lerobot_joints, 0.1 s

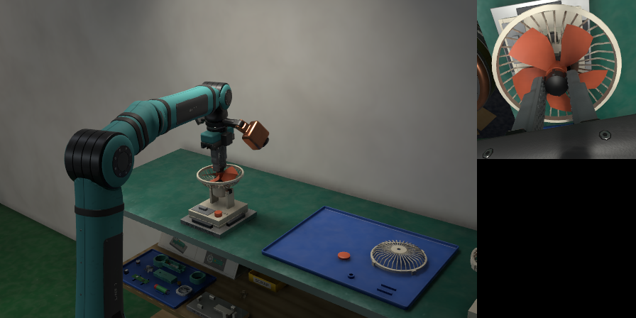R joints -27 7 89 1 83 101, 656 311 183, 0 0 -100, 96 27 0, 24. Camera -291 -1006 863, 57 73 -38, 78 -63 -5
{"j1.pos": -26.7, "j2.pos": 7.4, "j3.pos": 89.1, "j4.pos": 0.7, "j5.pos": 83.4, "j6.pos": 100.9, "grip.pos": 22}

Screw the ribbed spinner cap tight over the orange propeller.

{"j1.pos": -26.8, "j2.pos": 7.5, "j3.pos": 89.1, "j4.pos": 0.1, "j5.pos": 83.3, "j6.pos": 136.6, "grip.pos": 11}
